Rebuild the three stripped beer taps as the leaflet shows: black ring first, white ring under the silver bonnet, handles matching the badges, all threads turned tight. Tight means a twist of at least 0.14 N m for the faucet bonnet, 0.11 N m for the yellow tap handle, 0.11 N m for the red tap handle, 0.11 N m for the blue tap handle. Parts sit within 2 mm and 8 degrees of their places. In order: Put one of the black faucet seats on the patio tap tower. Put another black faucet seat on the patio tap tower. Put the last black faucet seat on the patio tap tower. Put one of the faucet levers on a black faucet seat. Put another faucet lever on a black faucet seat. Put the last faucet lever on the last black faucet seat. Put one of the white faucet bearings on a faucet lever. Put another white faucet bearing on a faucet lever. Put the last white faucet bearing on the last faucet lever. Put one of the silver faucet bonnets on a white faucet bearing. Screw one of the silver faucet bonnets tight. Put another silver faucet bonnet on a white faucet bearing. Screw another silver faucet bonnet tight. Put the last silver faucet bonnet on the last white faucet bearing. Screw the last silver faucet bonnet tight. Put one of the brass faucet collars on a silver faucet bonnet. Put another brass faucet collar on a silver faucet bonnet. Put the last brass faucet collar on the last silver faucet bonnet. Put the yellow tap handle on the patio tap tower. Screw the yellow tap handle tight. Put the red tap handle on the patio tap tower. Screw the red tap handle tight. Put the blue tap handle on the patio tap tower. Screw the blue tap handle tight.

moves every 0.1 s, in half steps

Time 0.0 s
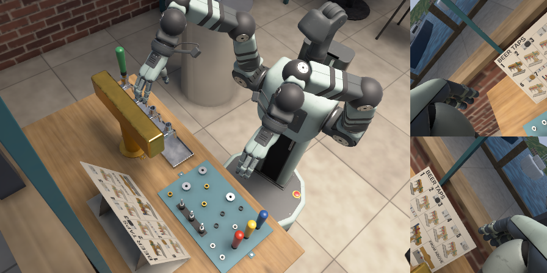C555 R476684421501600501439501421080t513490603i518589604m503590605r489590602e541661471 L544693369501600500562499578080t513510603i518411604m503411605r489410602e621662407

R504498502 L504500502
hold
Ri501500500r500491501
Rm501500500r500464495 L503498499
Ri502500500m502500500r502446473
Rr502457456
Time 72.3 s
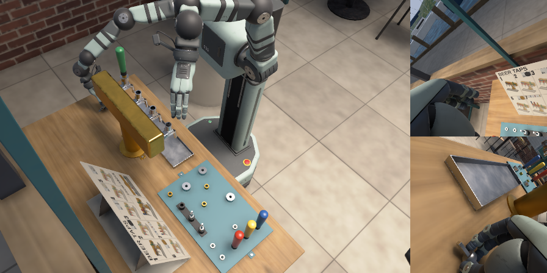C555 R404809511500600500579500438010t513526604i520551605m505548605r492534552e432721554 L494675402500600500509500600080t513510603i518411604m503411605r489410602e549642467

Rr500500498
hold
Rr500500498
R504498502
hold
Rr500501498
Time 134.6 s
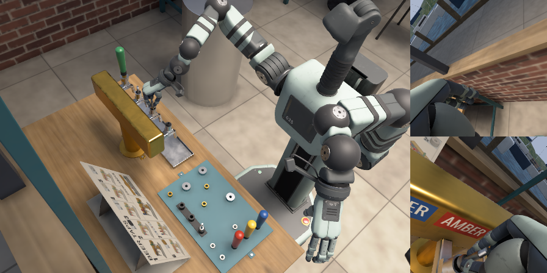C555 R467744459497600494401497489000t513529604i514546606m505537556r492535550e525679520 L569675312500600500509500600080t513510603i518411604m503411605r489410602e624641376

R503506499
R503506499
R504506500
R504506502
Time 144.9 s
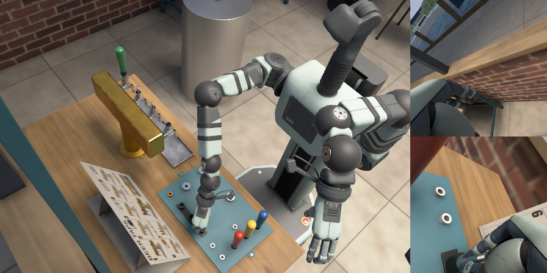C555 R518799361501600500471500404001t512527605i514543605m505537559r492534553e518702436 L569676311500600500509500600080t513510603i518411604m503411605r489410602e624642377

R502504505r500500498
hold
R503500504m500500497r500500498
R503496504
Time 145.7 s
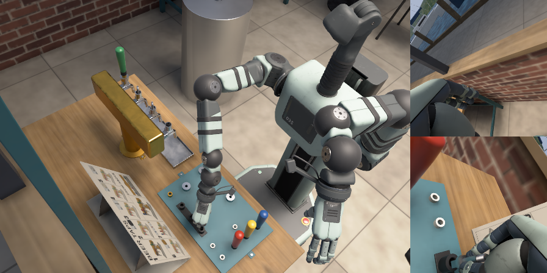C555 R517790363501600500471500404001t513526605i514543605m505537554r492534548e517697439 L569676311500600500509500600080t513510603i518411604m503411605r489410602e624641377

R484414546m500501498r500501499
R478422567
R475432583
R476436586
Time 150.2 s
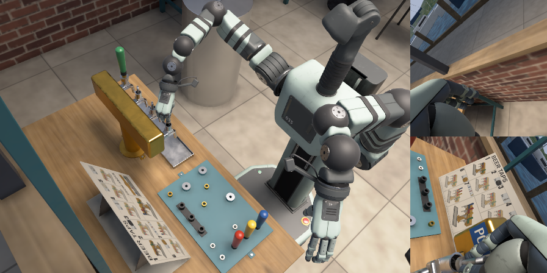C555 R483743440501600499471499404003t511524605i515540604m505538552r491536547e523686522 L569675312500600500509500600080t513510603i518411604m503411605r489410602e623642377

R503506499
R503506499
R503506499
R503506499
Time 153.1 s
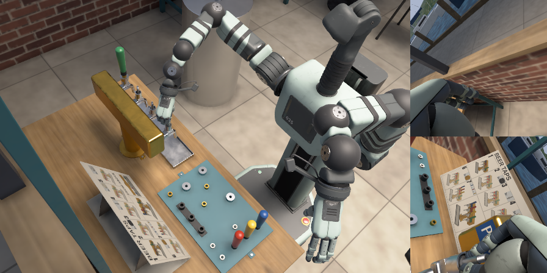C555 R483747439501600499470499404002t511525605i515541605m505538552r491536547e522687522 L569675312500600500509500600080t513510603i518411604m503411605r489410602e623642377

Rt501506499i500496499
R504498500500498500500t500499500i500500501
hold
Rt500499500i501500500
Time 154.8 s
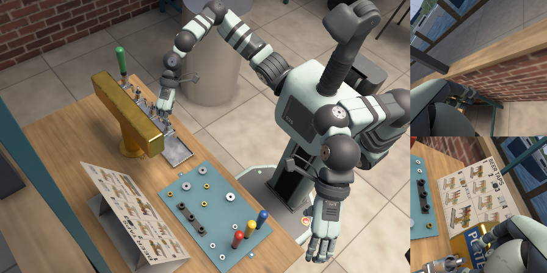C555 R484738440501600499471499404015t513519604i512558605m506537562r492534556e523685522 L569675312500600500509500600080t513510603i518411604m503411605r489410602e623642376

R505486498
R505476494
R517476470500504500500
R529482445500506500500
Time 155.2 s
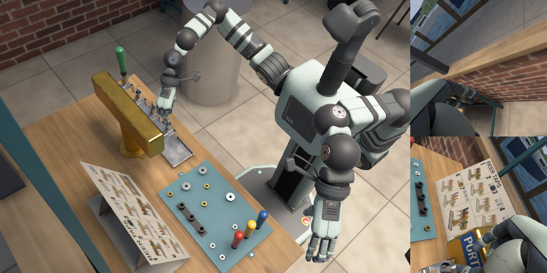C555 R485734437501600499470499405013t513521604i512558605m506537562r492534556e523682520 L569675312500600500509500600080t513510603i518411604m503411605r489410602e623642376

R538492432500506500500
R538500432500506500500
R530502448500506500500
R519502469
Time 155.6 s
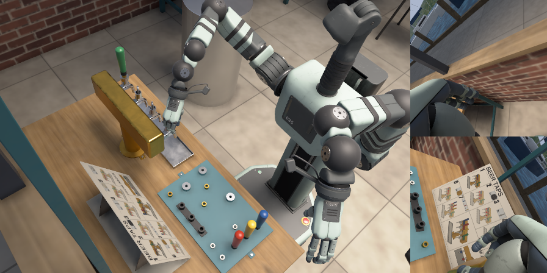C555 R491733423501600500465500406013t513521604i512558605m506537562r492534556e521675511 L569676311500600500509500600080t513510603i518411604m503411605r489410602e623642376

R511500487
hold
R502498501
hold
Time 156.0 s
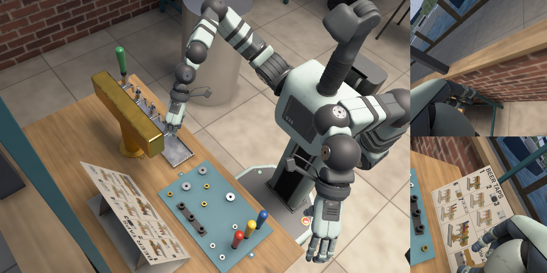C555 R492734422502600499465500406013t513521604i512558605m506537562r492534556e521674510 L569675312500600500509500600080t513510603i518411604m503411605r489410602e623642377

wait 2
Rt500499500i500502500m500500501
Rt500492501i501509501m499501510
Rt499481502i502519502m498509527
Rt500474500i505526500m497536540
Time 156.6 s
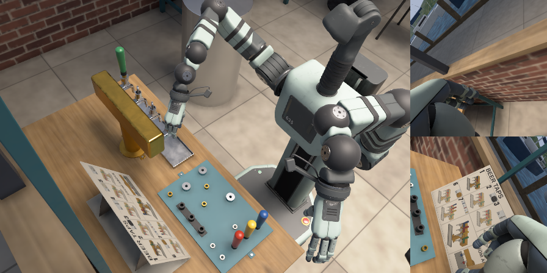C555 R492734422502600499465500406027t513513606i513568607m505537574r492534556e521674510 L569675312500600500509500600080t513510603i518411604m503411605r489410602e623642377

Rt500476497i505521497m498549532
Ri505512497m502541515
Rm503524501
Ri502504499m502509499
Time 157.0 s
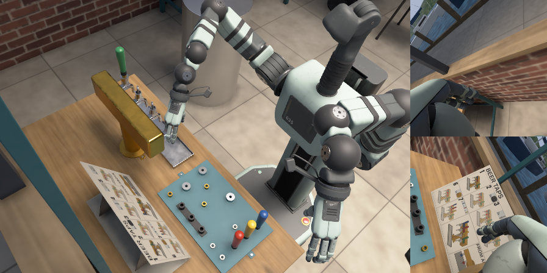C555 R492734422502600499465500406080t512490603i519587605m505586606r492534556e521674510 L569675312500600500509500600080t513510603i518411604m503411605r489410602e623642377

hold
hold
hold
R507506490t500508501i500496501m500496500
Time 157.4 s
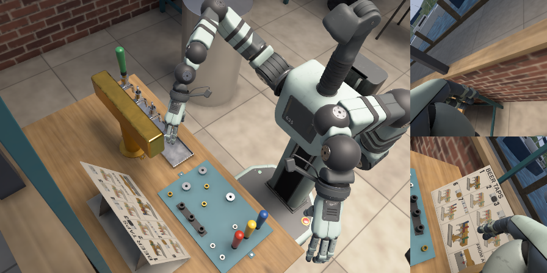C555 R492734421502600499465500406080t512489603i520589605m505589605r492534556e521674510 L569675312500600500509500600080t513510603i518411604m503411605r489410602e623642377

R513516477t500512501i500493501m500493500
R522532459t500514501i500490500m500490500
R530548443500498500500t500512500i500490500m500489500
R538558432t500511500i500490500m500489500
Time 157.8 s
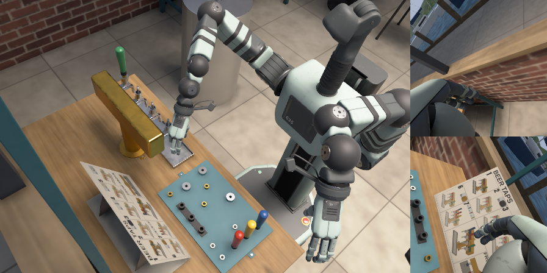C555 R497742411502600500466500406059t513505604i520576605m505577605r492534556e518673502 L569675312500600500509500600080t513510603i518411604m503411605r489410602e623642377

R541562424t500511500i500490500m500489500e473508418
R542562423499498502500t500507500i500489500m500489500
R541562424497496501500t500505500i500489500m500489500
R541562424498496499500t500503500i500495500m500495500
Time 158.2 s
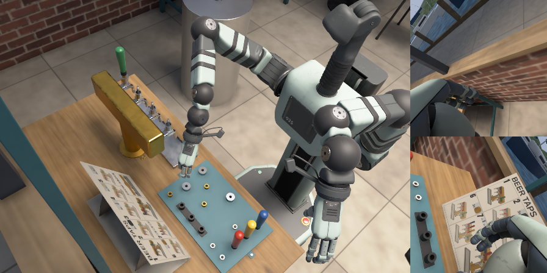C555 R505756394501600499467500406037t513514604i520563606m505564605r492534556e513675483 L569675311500600500509500600080t513510603i518411604m503411605r489410602e623642377

R539562424t500503500i500496500m500496500
R539562424500498500500t500503500m500498500
R540564426499496502500t500502500i500497500
R540562426t500507499i500496499m500496499r500500498
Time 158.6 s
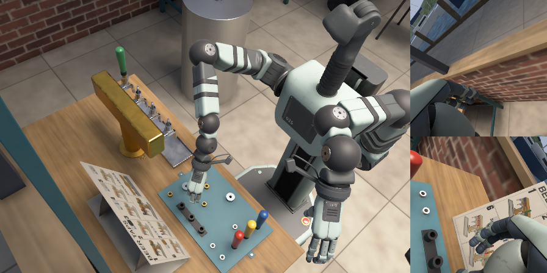C555 R513771377501600500469500405031t513517604i520560605m505561605r492534556e513681461 L569676311500600500509500600080t513510603i518411604m503411605r489410602e623642377

R539562425t500501500i501500500m500499500r499500500e510556411
R539562424498498499500i500501500e517558415
R540564426498496499500r500500501e525560417
R539562425i500501500e532562420
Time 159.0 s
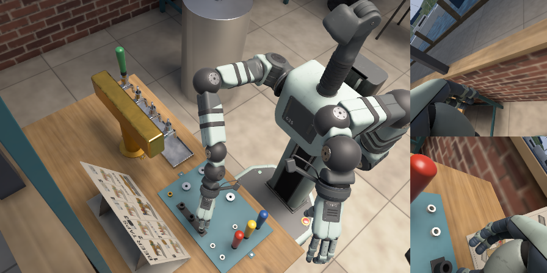C555 R521785360502600500471500404029t512518604i520560605m505560605r491534555e516693442 L569675311500600500509500600080t513510603i518411604m503411605r489410602e624642377

R538562427499498502500
R534564439
R527564453500498500500
R515550474
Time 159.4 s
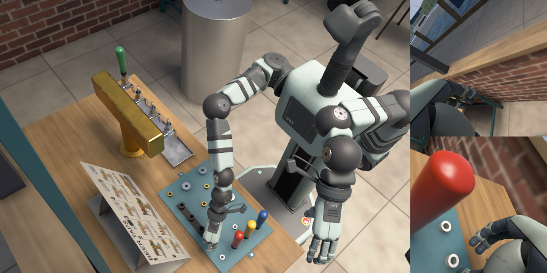C555 R528799347501600500472501404030t512518604i520561605m505560605r492534555e525706427 L569676311500600500509500600080t513510603i518411604m503411605r489410602e624642377

R503534493
R500516500497500501500
hold
hold
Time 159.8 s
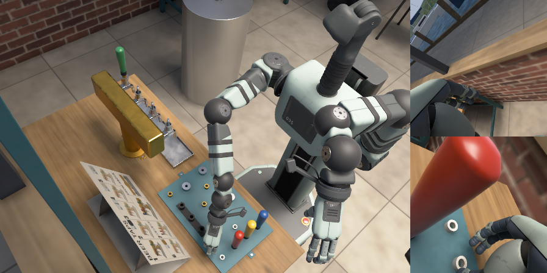C555 R528803347501600500472500404030t512518604i520561605m505560605r492534555e526711426 L569675311500600500509500600080t513510603i518411604m503411605r489410602e624642377

hold
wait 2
R497498505
hold
hold
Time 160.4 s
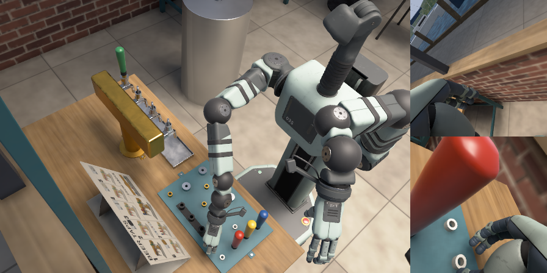C555 R527803347501600500472500404030t512518604i520561605m505560605r492534555e526710426 L569676311500600500509500600080t513510603i518411604m503411605r489410602e624642377

hold
R500508504
R502516505
R502520505
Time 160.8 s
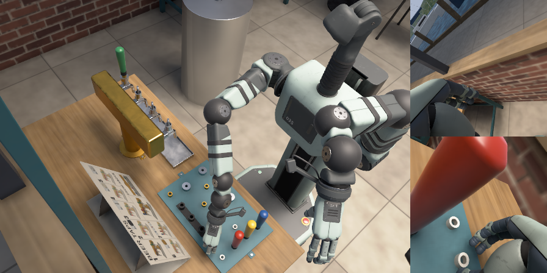C555 R527804347501600500472500404030t512518604i520561605m505560605r492534555e526712426 L569676311500600500509500600080t513510603i518411604m503411605r489410602e624642377

R501518503t500502500i500498500m500498500
R501510503t500505500i500495500m500495500
R501502503500498500500
Rt500504500i500495500m500495500
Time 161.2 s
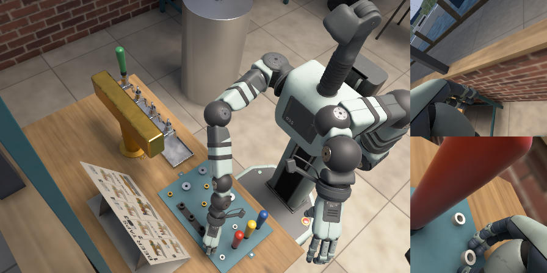C555 R527807348501600500473500404022t513522604i520557605m505556605r492534555e526714426 L569676311500600500509500600080t513510603i518411604m503411605r489410602e624642377

Rt500504500i500495500m500495500
R502498501500502500500i500495500m500495500
Rt500504500i500495500m500495500
Rt500504500i500495500m500495500
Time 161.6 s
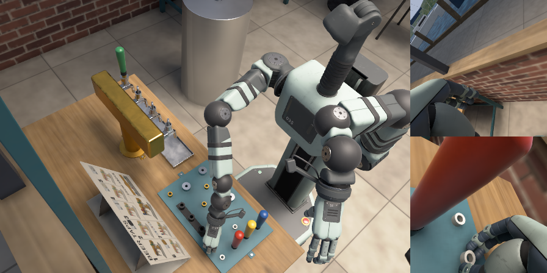C555 R527807348501600500472500404014t513525604i520552605m505551605r492534555e527714425 L569676311500600500509500600080t513510603i518411604m503411605r489410602e624642377

Rt500499500i500499500m500495500
Rt500502499i499498499m500499499
Rt501507498i499496499m500499499r500500498
Ri499497499
